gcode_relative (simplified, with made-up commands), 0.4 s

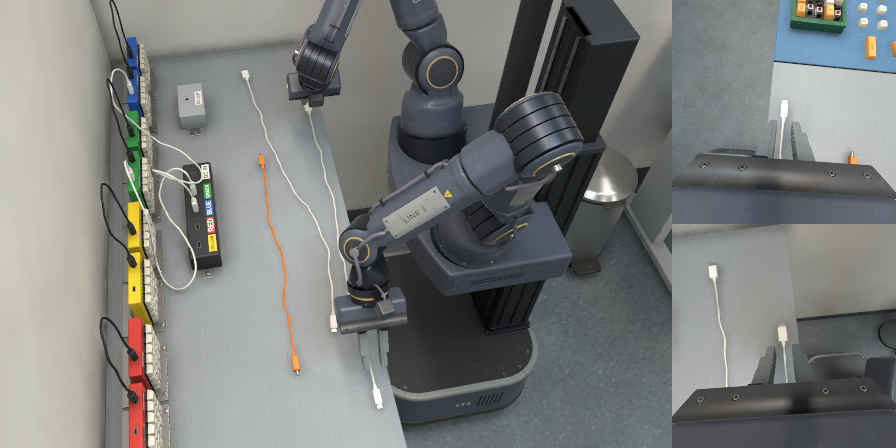R 320 -254 69, -1 -50 -86, -100 2 0, 22. L 324 409 69, 0 50 -87, 100 0 0, 19. Base. Camera 493 912 1123, -12 -60 -79, -98 19 0

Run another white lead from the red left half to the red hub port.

T1 G91 G1 X1.3 Y-20.7 Z-32.5 A-10.9 B0.2 C0.5 S21.9
T2 G91 G1 X-0.2 Y18.8 Z-33.4 A10.9 B0.1 C0.0 S18.9
